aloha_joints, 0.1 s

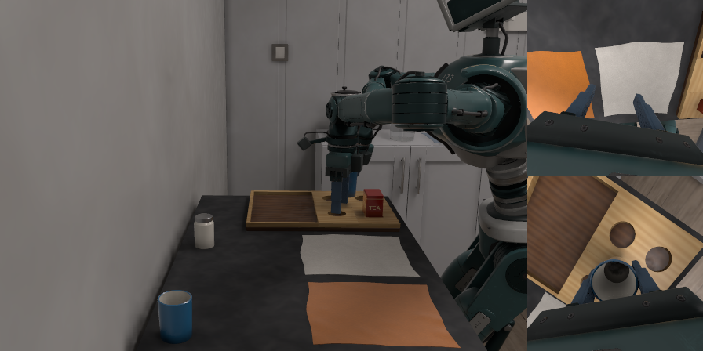R joints 89 35 -105 126 -115 86 -58, 382 -123 94, 27 -13 -95, -46 -89 -1, 58. L joints 116 70 -121 133 -88 80 -122, 330 269 152, 1 0 -100, -3 -100 0, 68. Torso joints 392. Base. Camera 120 1511 543, 29 -92 -25, -95 -30 0
[2.032, 1.227, -2.107, 2.316, -1.534, 1.392, -2.124, 0.62, 1.555, 0.605, -1.828, 2.191, -2.011, 1.507, -1.018, 0.53, 0.392, 0.000, 0.000, 0.000]

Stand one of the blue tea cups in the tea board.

[2.032, 1.227, -2.107, 2.317, -1.535, 1.392, -2.123, 0.62, 1.533, 0.753, -1.859, 2.292, -2.056, 1.531, -0.905, 0.45, 0.392, 0.000, 0.000, 0.000]
